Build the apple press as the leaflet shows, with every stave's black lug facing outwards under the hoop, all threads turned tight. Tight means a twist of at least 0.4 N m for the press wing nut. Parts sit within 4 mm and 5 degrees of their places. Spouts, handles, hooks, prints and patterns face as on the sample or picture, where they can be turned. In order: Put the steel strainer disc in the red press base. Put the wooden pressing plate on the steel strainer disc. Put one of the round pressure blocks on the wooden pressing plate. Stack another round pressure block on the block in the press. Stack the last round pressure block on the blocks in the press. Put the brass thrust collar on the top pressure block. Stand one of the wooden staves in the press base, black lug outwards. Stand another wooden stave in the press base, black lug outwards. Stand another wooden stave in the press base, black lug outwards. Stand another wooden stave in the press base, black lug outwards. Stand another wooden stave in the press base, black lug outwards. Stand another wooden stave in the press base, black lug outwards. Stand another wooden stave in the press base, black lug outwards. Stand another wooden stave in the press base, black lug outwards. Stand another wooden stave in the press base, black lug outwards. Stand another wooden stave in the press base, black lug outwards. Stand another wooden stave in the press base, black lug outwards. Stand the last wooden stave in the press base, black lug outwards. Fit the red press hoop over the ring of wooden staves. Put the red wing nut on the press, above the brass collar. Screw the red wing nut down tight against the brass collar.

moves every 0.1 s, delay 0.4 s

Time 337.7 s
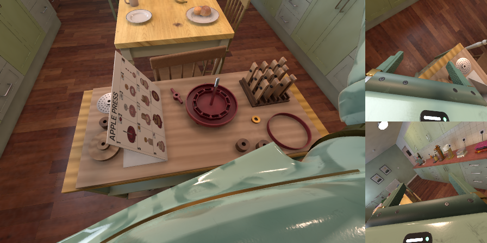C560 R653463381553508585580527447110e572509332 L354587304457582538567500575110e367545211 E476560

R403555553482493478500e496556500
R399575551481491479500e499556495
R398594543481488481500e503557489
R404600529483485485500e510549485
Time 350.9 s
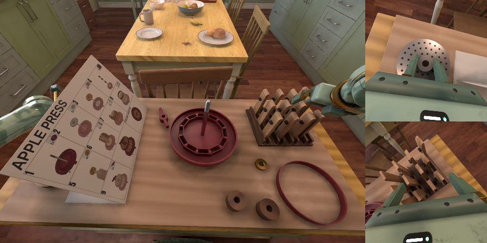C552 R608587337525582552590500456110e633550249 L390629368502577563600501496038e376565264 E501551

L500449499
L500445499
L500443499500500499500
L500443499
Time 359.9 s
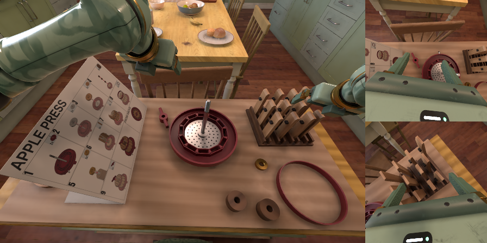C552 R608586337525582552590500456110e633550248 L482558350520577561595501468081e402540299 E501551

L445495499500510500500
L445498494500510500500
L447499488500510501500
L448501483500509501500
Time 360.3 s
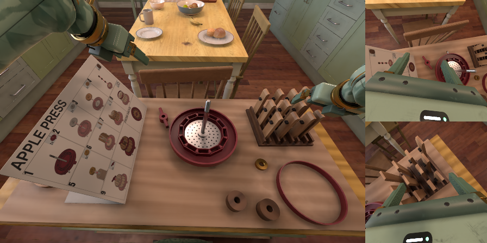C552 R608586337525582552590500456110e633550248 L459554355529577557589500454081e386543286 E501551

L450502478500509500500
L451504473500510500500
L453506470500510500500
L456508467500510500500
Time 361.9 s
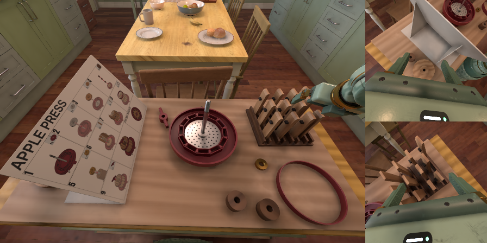C552 R608586337525582552590500456110e633550249 L385571306556576534551501414081e364518215 E501551

L499556501
L500551500
L500543500
L500531500
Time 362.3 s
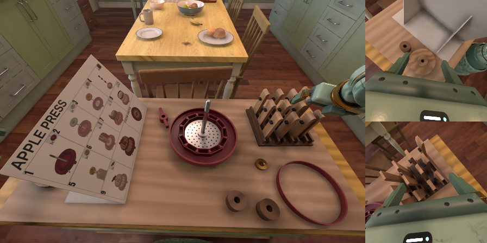C552 R608586337525582552590500456110e633550249 L382592300557576530547500412081e362522218 E501551

L500518500
L500508499
L500502499
hold
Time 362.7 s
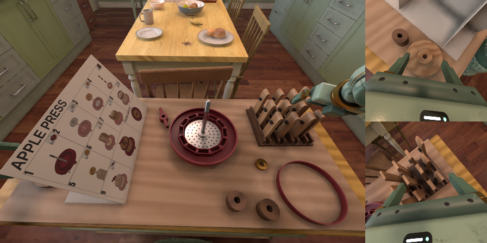C552 R608586337525582552590500456110e633550249 L382612300557576530547500412081e361529225 E501551

hold
L503503502
L507509503
L512516505
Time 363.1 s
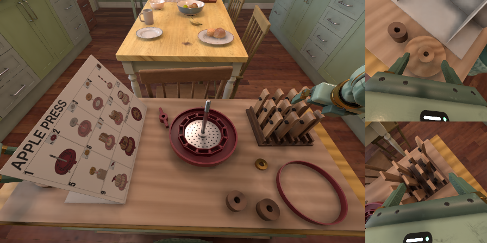C552 R608586337525582552590500456110e633550249 L382616300557577530547500412081e361530226 E501551

L515520507499500500500
L513518506
L509513504
L505506501
hold
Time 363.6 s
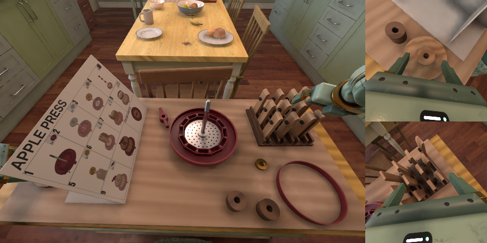C552 R608586337525582552590500456110e633550249 L386620302557577530547500412081e361533230 E501551

L500500500
L500500500500500500460
L500500500500500500460
L500500500500499500460
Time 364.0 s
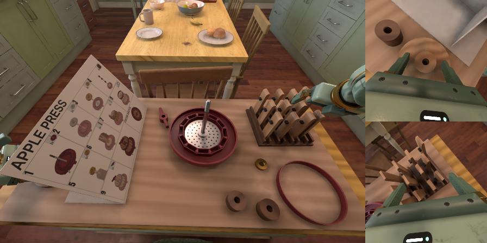C552 R608586337525582552590500456110e633550249 L389625303557577530547499412081e361535232 E501551

L500500500501500500460
L500499500501500500490
L500494500500500501490
L500485500500500501490
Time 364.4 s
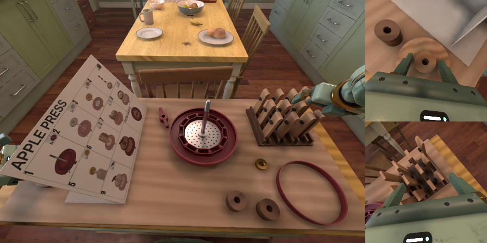C552 R608586337525582552590500456110e633550249 L389625303557577529547499412051e361535232 E501551

L500470499501500500500
L500457499
L500449499
L501445499
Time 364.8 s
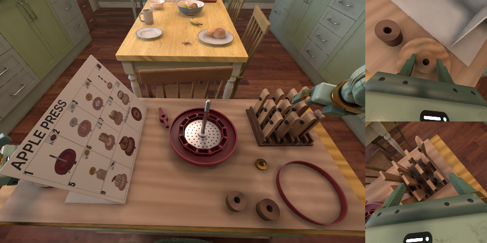C552 R608586337525582552590500456110e633550248 L390624303557577529547499412051e361534232 E501551

L501444499
L501442499
L501443499
L501443500e503492488
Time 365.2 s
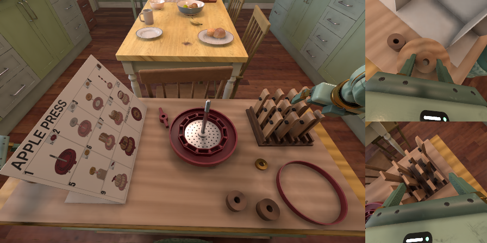C552 R608586337525582552590500456110e633550249 L389605303556577530547500412051e361525222 E501551

L502444502500501499500
L505445505500502499500
L514450513500505499500
L523456523500508499500
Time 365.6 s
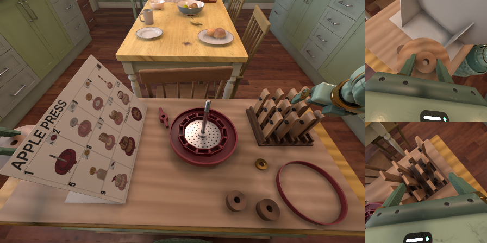C552 R608586337525582552590500456110e633550249 L389584303556577530547500412051e363520217 E501551

L530464529500510499500
L534471532501512499500
L537475533501513499500
L539479533501514499500
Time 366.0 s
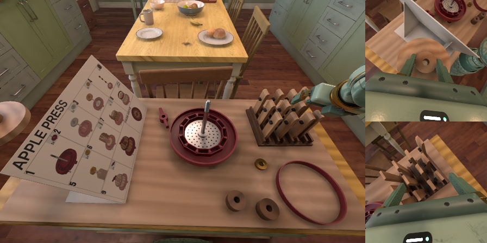C552 R608587337525582552590500456110e633550249 L393560307557577527543499410051e362521222 E501551

L542482532501514500500e522521571
L545483530500513500500
L546485528500512500500
L546488526501513500500
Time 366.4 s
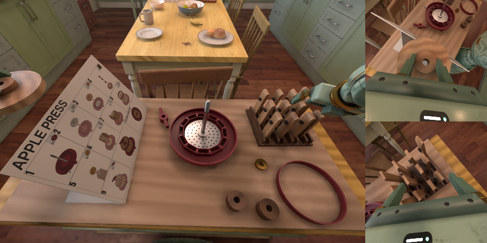C552 R608587337525582552590500456110e633550249 L406549319561577518529499404051e362535243 E501551

L548490524501513500500
L550491522500513499500
L551493518500512499500
L552495515501512500500
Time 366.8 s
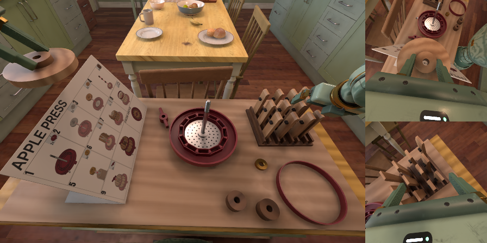C552 R608587337525582552590500456110e633550249 L426542334564577504507499400051e376539276 E501551

L554496511501513500500
L555498508500513500500
L554500505500513499500
L555501501500513499500
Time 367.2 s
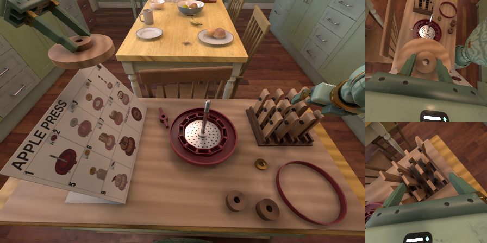C552 R608587337525582552590500456110e633550249 L448538343563577492487499401051e393535293 E501551

L554503497500514499500
L554504494501514500500e546499513
L554506490501514500500
L553508487500514500500
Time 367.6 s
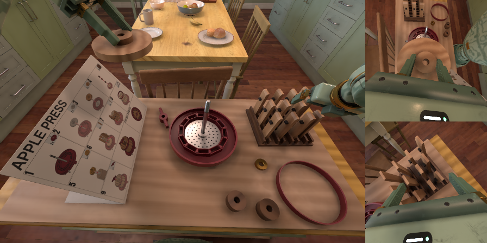C552 R608587337525582552590500456110e633550249 L471538346561577479468499405051e412532303 E501551

L550511484500515499500
L549514481500516499500
L546520481500514500500
L541526482500512500500
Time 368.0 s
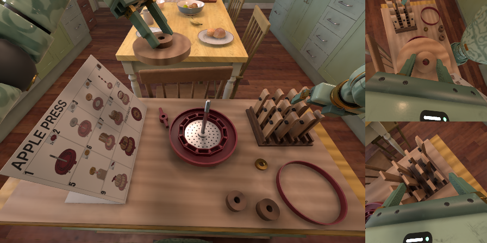C552 R608587337525582552590500456110e633550248 L495540343555577467449500414051e431530307 E501551

L527533487500508500500
L512536493500504499500
L503536498
L500533499
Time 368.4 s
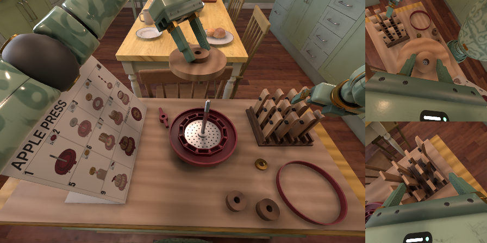C552 R608586337525582552590500456110e633550249 L515547335546577455431500428051e449533307 E501551

L500521500
L499509500
L499502499
hold
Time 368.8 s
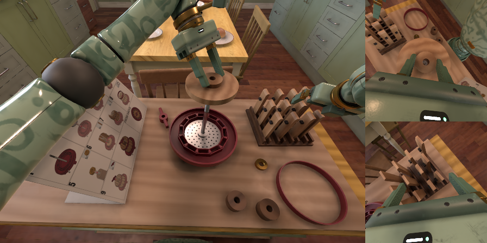C552 R608586337525582552590500456110e633550248 L521563332544576453427500432051e451544306 E501551

hold
L500503499500500501500
L500508498
L500511498
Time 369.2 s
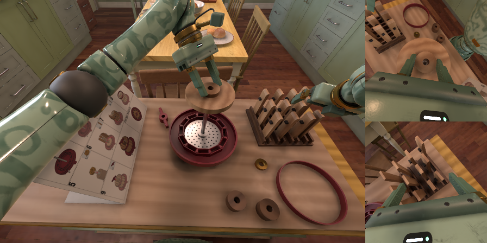C552 R608586337525582552590500456110e633550249 L521567332544576453427500432051e450546306 E501551

L500512499
L500514499
L500518499
L500528500
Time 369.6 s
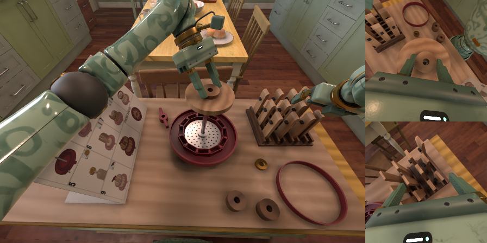C552 R608586337525582552590500456110e633550249 L521569332544577453427499432051e451547306 E501551

L500535500e504523493
L499540500
L499543501
L500543501
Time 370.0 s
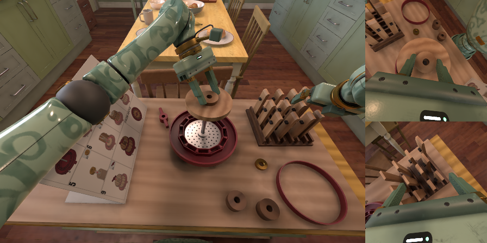C552 R608586337525582552590500456110e633550249 L521577332544576453427499432051e450553304 E501551

L500541501
L500538501
L499533501
L500523501
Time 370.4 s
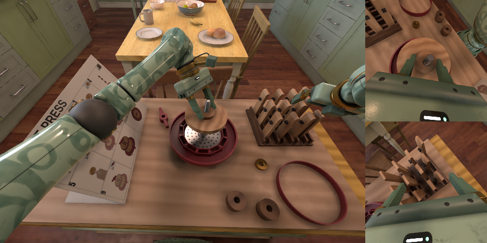C552 R608587337525582552590500456110e633550249 L521593332544576452427499432051e452561302 E501551

L500513501
L500505501
hold
hold
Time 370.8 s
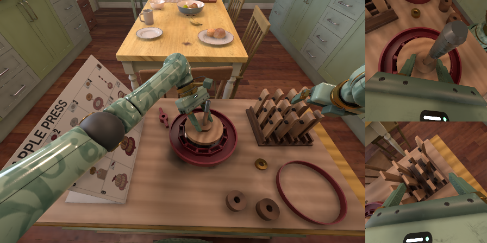C552 R608586337525582552590500456110e633550249 L521611332544576452427499432050e456568298 E501551

R499495499500498500500
R498491498500496500500
R496490495501491500500
R493492492501487500500
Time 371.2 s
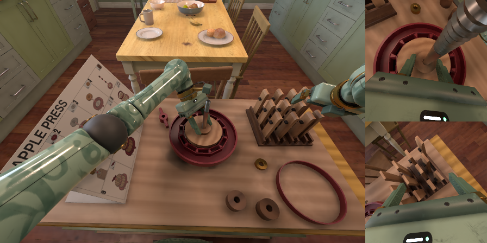C552 R608586337525582552590500456110e633550249 L521612332544576452427499432050e456568298 E501551

R492495489501483500500
R492497489501481500500
R491499489501481500500
R491501488500481500500
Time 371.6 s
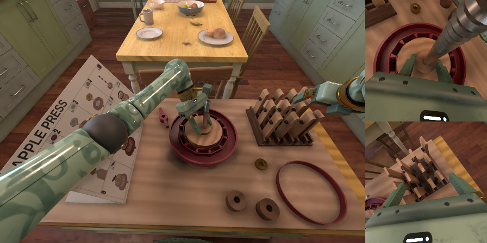C552 R606583335519581555595500468110e635546245 L521612332544576452427499432050e456568298 E501551

R491502488500481500500
R490502487501481500500
R490503485501481500500
R490504485501481500473
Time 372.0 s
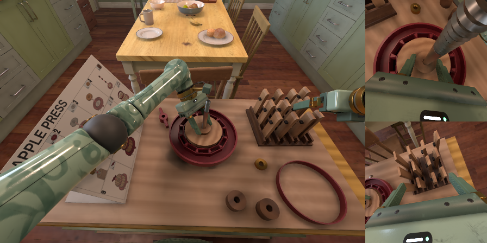C552 R602582330505581559600500492110e637539238 L521612332544576452427499432050e456568298 E501551

R490505485501481501500
R489505484500480501500
R489506483500481500500
R489507482501481500500
